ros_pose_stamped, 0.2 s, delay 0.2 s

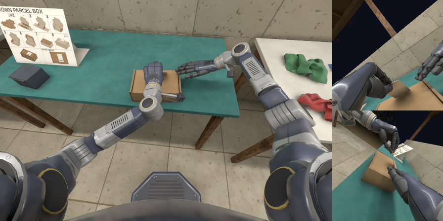R 605 -147 852, 1 26 -97, 21 94 26, 30, tips 56 104 74, 27 144 97, 4 153 102, -18 144 97, -40 123 85. L 579 30 942, 77 -4 -64, -64 -4 -77, 0, tips 15 -40 124, 21 -50 125, 4 -52 123, -12 -46 120, -28 -49 109. Base. Head 0 58. Camera 103 -1 1368, 53 0 -85, 0 -100 0
right_pose: {position: {x: 0.6050, y: -0.1475, z: 0.8520}, orientation: {x: -0.105, y: -0.986, z: -0.132, w: 0.010}}
right_gripper: {position: 0.0296}
right_thumb: {thumb_x: 0.0557, thumb_y: 0.1038, thumb_z: 0.0742}
right_index: {index_x: 0.0268, index_y: 0.1438, index_z: 0.0970}
right_middle: {middle_x: 0.0041, middle_y: 0.1530, middle_z: 0.1025}
right_ring: {ring_x: -0.0178, ring_y: 0.1445, ring_z: 0.0970}
right_little: {little_x: -0.0403, little_y: 0.1231, little_z: 0.0850}
left_pose: {position: {x: 0.5791, y: 0.0300, z: 0.9422}, orientation: {x: -0.646, y: 0.633, z: -0.318, w: 0.283}}
left_gripper: {position: 0.0000}
left_thumb: {thumb_x: 0.0153, thumb_y: -0.0400, thumb_z: 0.1241}
left_index: {index_x: 0.0208, index_y: -0.0499, index_z: 0.1254}
left_middle: {middle_x: 0.0043, middle_y: -0.0520, middle_z: 0.1232}
left_ring: {ring_x: -0.0122, ring_y: -0.0465, ring_z: 0.1205}
left_little: {little_x: -0.0276, little_y: -0.0492, little_z: 0.1093}
base: {forward: 0.0000, left: 0.0000, turn_left: 0.000}
head: {pan: 0.000, tilt: 1.011}

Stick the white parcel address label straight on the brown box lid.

right_pose: {position: {x: 0.6050, y: -0.1475, z: 0.8519}, orientation: {x: -0.105, y: -0.986, z: -0.132, w: 0.010}}
right_gripper: {position: 0.0300}
right_thumb: {thumb_x: 0.0555, thumb_y: 0.1037, thumb_z: 0.0748}
right_index: {index_x: 0.0267, index_y: 0.1430, index_z: 0.0978}
right_middle: {middle_x: 0.0042, middle_y: 0.1531, middle_z: 0.1023}
right_ring: {ring_x: -0.0179, ring_y: 0.1443, ring_z: 0.0978}
right_little: {little_x: -0.0403, little_y: 0.1232, little_z: 0.0849}
left_pose: {position: {x: 0.5714, y: 0.0300, z: 0.9101}, orientation: {x: -0.661, y: 0.646, z: -0.283, w: 0.255}}
left_thumb: {thumb_x: 0.0194, thumb_y: -0.0536, thumb_z: 0.1191}
left_index: {index_x: 0.0205, index_y: -0.0468, index_z: 0.1234}
left_middle: {middle_x: 0.0045, middle_y: -0.0483, middle_z: 0.1215}
left_ring: {ring_x: -0.0122, ring_y: -0.0463, ring_z: 0.1204}
left_little: {little_x: -0.0277, little_y: -0.0492, little_z: 0.1093}
base: {forward: 0.0001, left: -0.0002, turn_left: 0.000}
head: {pan: -0.002, tilt: 1.010}
